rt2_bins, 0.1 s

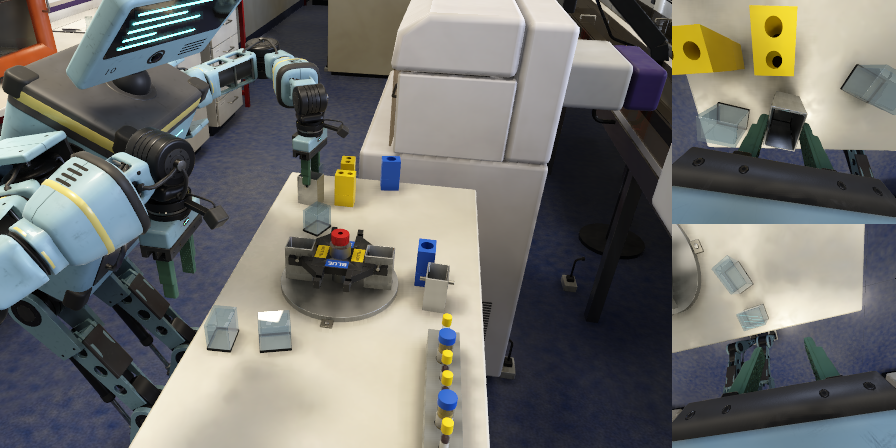R 330 -318 197, 0 1 -100, -1 -100 -1, 55. L 396 312 77, 0 1 -100, -21 -98 -1, 43. Base. Camera 695 -970 727, -15 84 -52, 98 18 1

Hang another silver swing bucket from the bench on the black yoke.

0 128 128 128 128 128 128 127 128 126 137 128 128 126 178 128 128 128
